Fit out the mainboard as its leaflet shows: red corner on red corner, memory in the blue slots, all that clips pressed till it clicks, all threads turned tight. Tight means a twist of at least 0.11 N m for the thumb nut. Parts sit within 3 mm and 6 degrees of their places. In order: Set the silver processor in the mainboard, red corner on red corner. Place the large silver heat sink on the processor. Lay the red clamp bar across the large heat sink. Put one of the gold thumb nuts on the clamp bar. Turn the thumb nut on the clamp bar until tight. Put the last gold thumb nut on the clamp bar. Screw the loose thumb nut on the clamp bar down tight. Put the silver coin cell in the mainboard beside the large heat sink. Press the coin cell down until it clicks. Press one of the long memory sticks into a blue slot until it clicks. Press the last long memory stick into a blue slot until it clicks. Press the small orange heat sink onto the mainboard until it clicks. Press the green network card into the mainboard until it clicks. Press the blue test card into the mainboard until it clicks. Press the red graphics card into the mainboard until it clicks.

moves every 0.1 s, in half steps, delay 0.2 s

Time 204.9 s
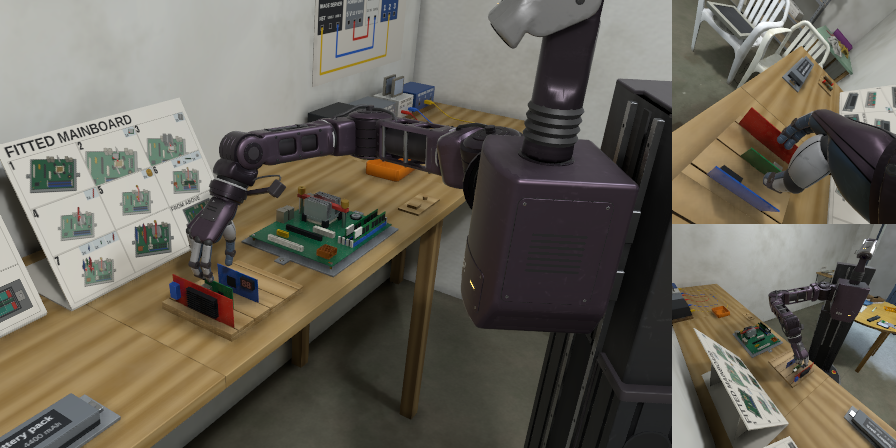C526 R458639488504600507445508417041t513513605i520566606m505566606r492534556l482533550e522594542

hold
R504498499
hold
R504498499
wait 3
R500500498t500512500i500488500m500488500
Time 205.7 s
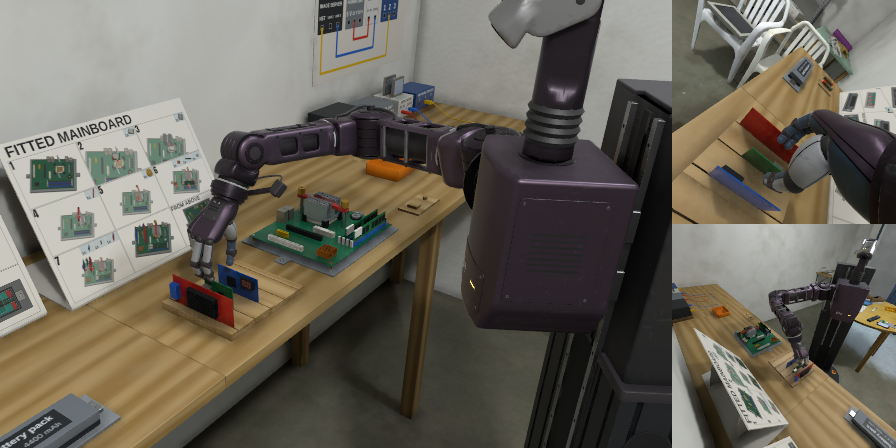C526 R458639488504600507445508417041t513513605i520566606m505566606r492534556l482533550e523594542

Rt500506499i500496499m500497499
Rt500503500i500496500m500496500
Rt500504500i500495500m500495500
Rt500503500i500495500m500495500
Rt500504500i500495500m500495500
Rt500507499i499496499m500496499r500500499l500500499
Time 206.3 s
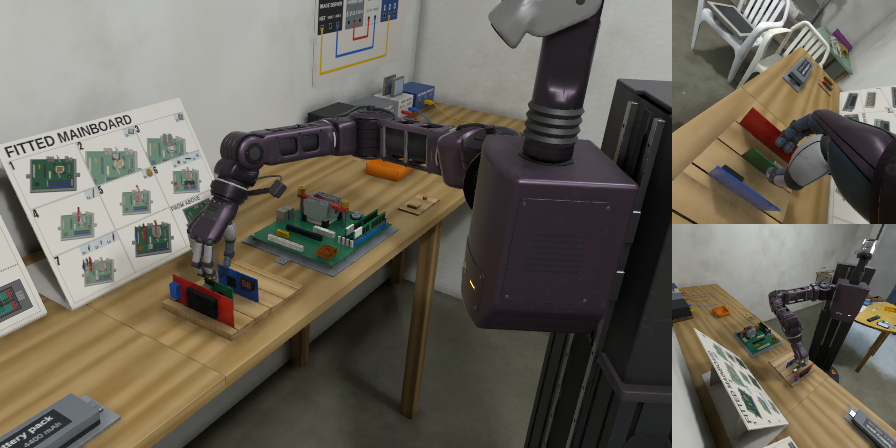C526 R458639488504600507445508417022t513522605i520556606m505556606r492534556l482533550e523594542

Rt501515496i499492498m500493497r500500498l501500498
R500510498t500502499i500498499m500498499r500501500l501500500
R501528496502500498500t500496501i501503501m500502501r500500501l500500501
R499540494503500496500
R499536496i500503501
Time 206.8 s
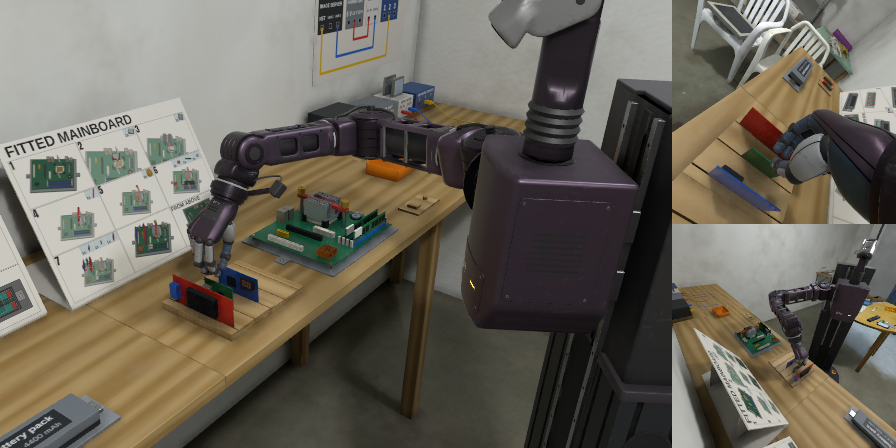C526 R458640488504600507445508417008t513530603i519550604m505551604r492534555l483533549e522595542

R500524498
R502510498
hold
hold
Rm500501500
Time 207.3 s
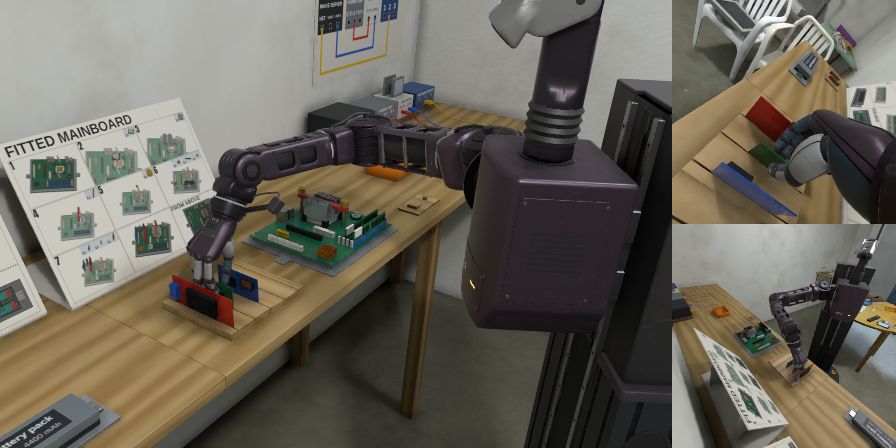C526 R458647488506600507445509417017t513525604i520554606m505554605r492533556l482533550e522597541

Rt500505500i500494500m500495500
hold
Rt500505500i500494500m500495500
Rt500505500i500494500m500495500
Rt500504500i500494500m500495500
Rt499505500i500494499m500495500
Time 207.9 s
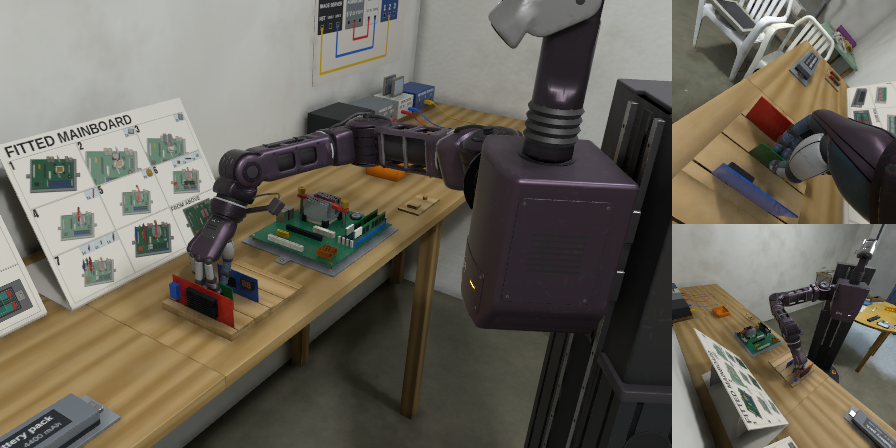C526 R458647488506600507445509417005t513530605i520547606m505547605r492533556l482533550e522597541

Rt499505500i500496499m500496500
Rt500503499m500499499
Rt501508497i499496499m500498498r500500498l500500499
R500490498t502512495i498493498m499495497l501500498
R500478498r500500497
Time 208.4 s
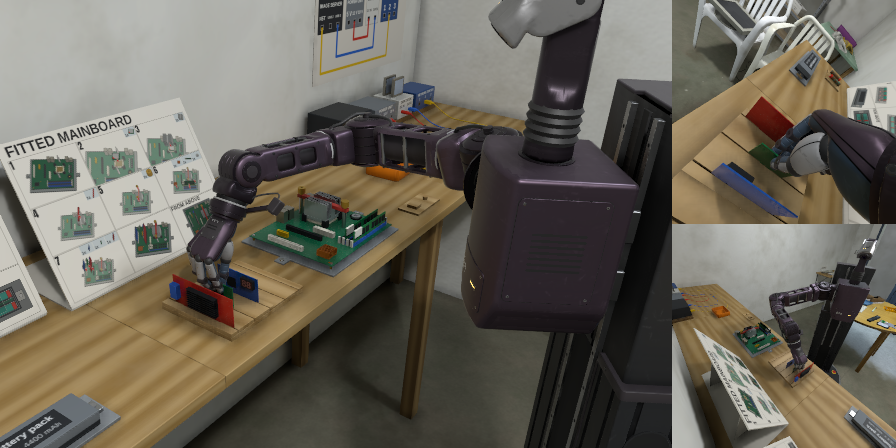C526 R458647488506600508445509417000t513533605i521544606m506544605r492533555l482533550e522597541

R502468498t501512495i497491496m499493497l501501498
R502466498t501513495i498493497r500500498l501500498
R502478498r500500498
Rm500494497r500500498l500500498
R500498498
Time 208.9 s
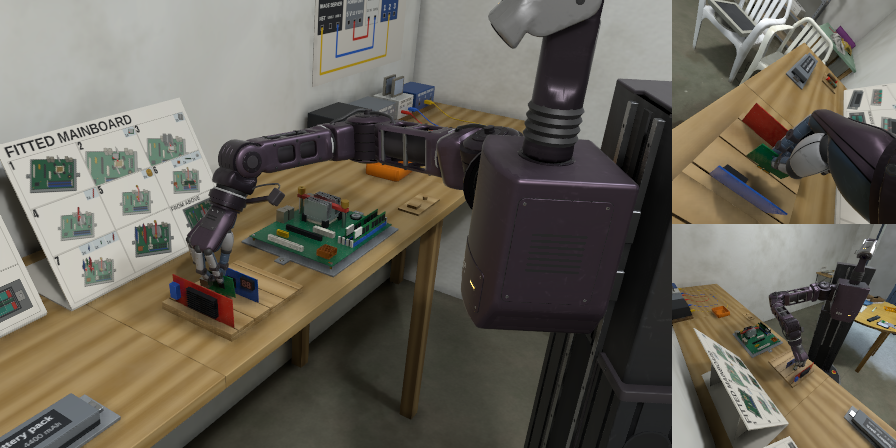C526 R458641488506600508445509417000t512533604i520542605m505543605r492533552l483533547e522595541

Rr500500498l500500498
hold
hold
R500462498t502513496r500501498l500501499
R504426503
R512410525500500502500
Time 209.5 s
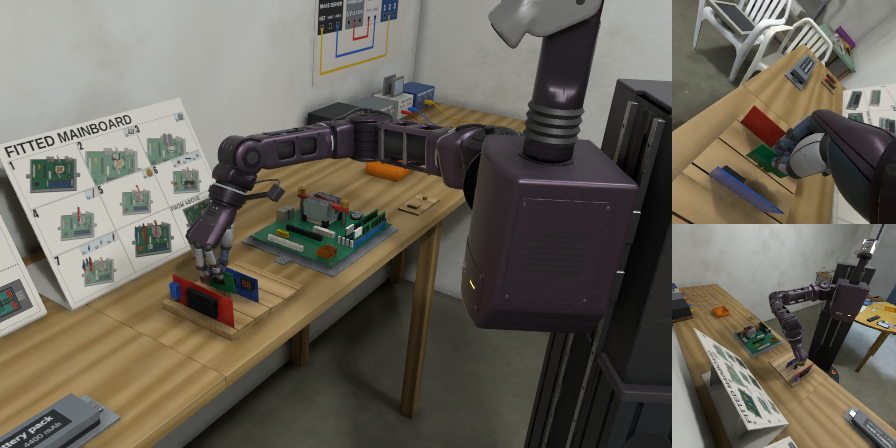C526 R458641488506600508445510417000t513533604i521542605m505543605r492533549l482533545e521594541

R521422553
R531458583499502504500e558474537
R538494601497504504500t503513495r499501499l500501499
R542516610497504504500
R541522609497504504500
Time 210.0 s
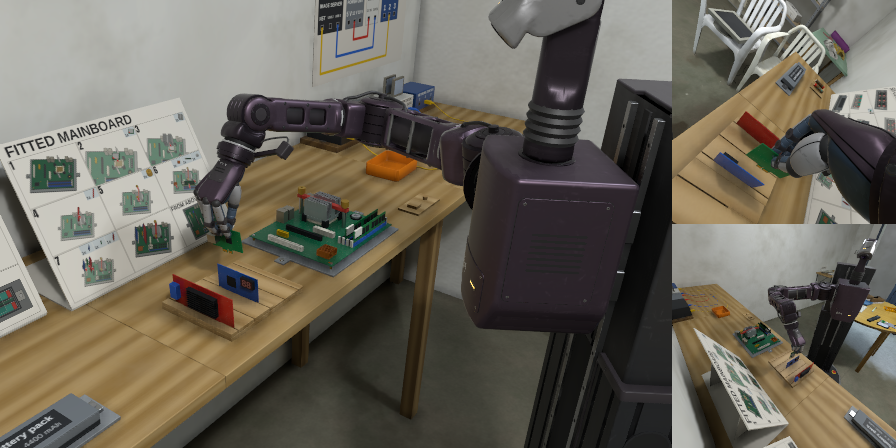C526 R463625504503600506444507418000t513533605i521542605m506544605r492534548l482534544e532588549

R540524611497504504500
R540524611497504504500
R541524609499504504500
R541524609499504504500
R539526605498504502500
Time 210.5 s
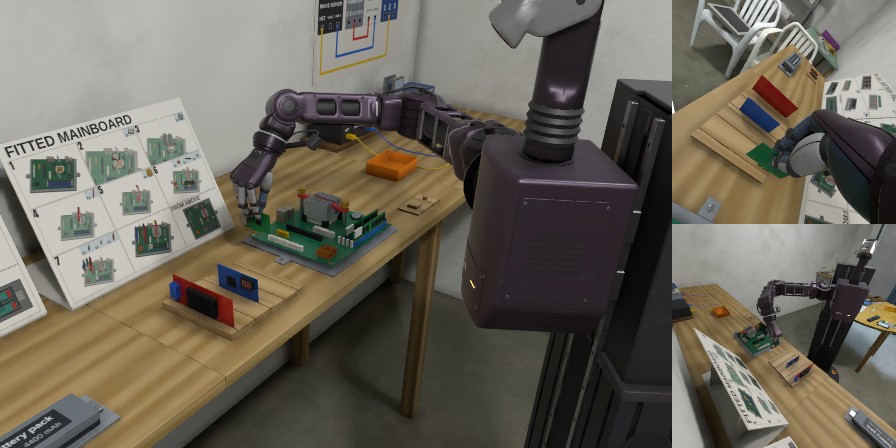C526 R472630529500600504441503419000t513534605i521543606m506544605r491535547l482535543e551586555

R536530598498504502500
R527536574500502502500
R516540546
R508530520
hold
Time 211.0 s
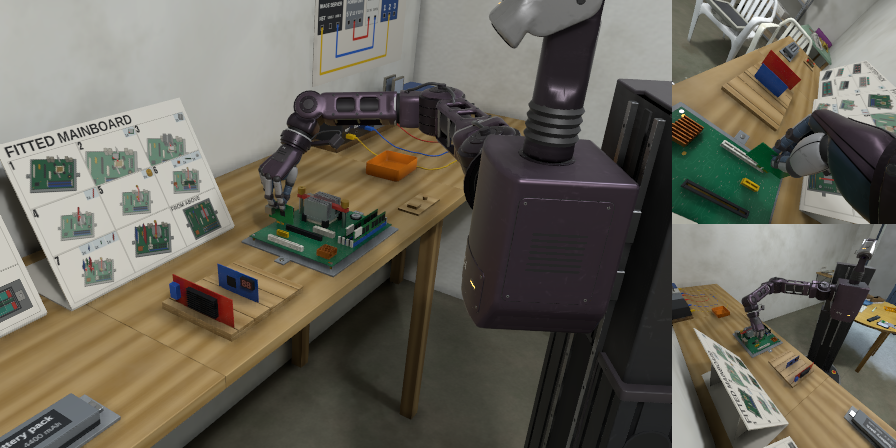C526 R481638553498600502439500421000t513534605i521543606m506544605r491535547l482535543e557586556

hold
hold
hold
R498498498
R497498495
hold
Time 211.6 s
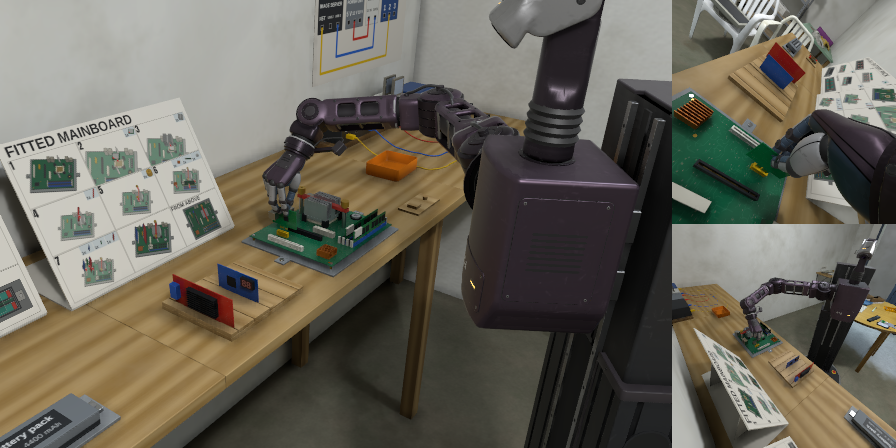C526 R481641555498600502439500421000t513534605i521543606m506544605r491535547l482535543e557586556

hold
hold
R500502500500498502500
R502504500500496502500
R502508498
R502510498
